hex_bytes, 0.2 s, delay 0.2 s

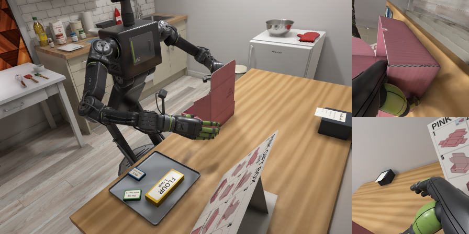R 73 506 729, 59 41 70, 76 -1 -64, 96, tips 15 -12 123, 21 105 124, 4 107 125, -13 107 122, -28 104 102. L 193 656 1060, 43 81 -40, 67 1 74, 3, tips 16 -32 124, 25 -50 124, 5 -51 123, -12 -50 121, -27 -50 109. Base. Camera 1519, -4 55 83, 100 7 0

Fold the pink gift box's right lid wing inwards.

8197A293B8999147DE000800800800800800800800800800800800800800800800800804802800800800FFF800800800800800800800800800800800800800800800800800800
